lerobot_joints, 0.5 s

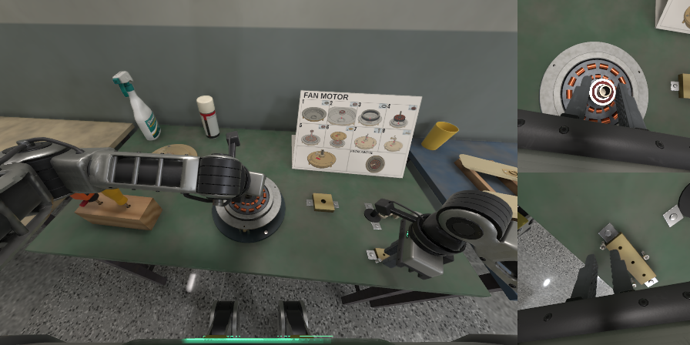R joints -24 53 8 140 53 -103 158, 238 -313 56, 0 0 -100, 84 -55 0, 19. L joints 70 29 -90 126 -146 88 84, 408 30 125, 57 -14 -81, -23 -97 0, 33. Torso joints 386. Base. Head 0 49. Camera 118 0 497, 66 0 -75, 0 -100 0
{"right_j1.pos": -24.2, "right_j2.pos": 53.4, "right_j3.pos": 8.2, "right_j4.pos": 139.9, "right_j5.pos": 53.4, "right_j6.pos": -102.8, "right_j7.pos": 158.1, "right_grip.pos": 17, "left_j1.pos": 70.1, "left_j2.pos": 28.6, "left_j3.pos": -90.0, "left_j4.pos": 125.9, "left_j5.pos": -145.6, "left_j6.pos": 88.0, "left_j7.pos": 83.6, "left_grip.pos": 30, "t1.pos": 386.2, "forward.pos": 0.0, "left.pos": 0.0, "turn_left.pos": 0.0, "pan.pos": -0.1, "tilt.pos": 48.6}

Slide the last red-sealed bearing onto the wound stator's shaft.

{"right_j1.pos": -24.2, "right_j2.pos": 53.4, "right_j3.pos": 8.2, "right_j4.pos": 139.9, "right_j5.pos": 53.4, "right_j6.pos": -102.8, "right_j7.pos": 158.1, "right_grip.pos": 17, "left_j1.pos": 67.9, "left_j2.pos": 28.6, "left_j3.pos": -92.0, "left_j4.pos": 124.4, "left_j5.pos": -149.0, "left_j6.pos": 86.1, "left_j7.pos": 83.8, "left_grip.pos": 44, "t1.pos": 386.2, "forward.pos": 0.0, "left.pos": 0.0, "turn_left.pos": 0.0, "pan.pos": 0.0, "tilt.pos": 48.5}
